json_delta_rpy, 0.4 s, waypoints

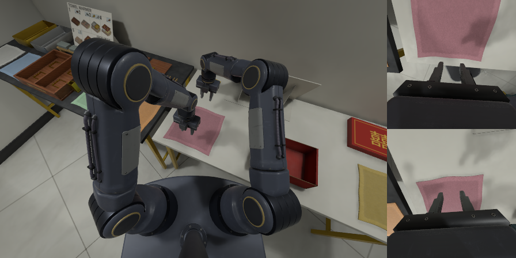R 617 -74 137, 0 0 -100, -42 -91 0, 40. L 401 28 138, 1 0 -100, -42 -91 0, 40. Base. Head 0 60. Camera 40 -2 777, 50 0 -87, 0 -100 0

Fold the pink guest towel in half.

{"right": {"position": {"x": 3.1, "y": 2.9, "z": -120.2}, "rotation": {"roll": 0.0, "pitch": 0.0, "yaw": 0.1}}, "left": {"position": {"x": -1.7, "y": 1.1, "z": -122.7}, "rotation": {"roll": 0.0, "pitch": 0.0, "yaw": 0.1}}, "head": {"pan": 0.0, "tilt": -0.1}}
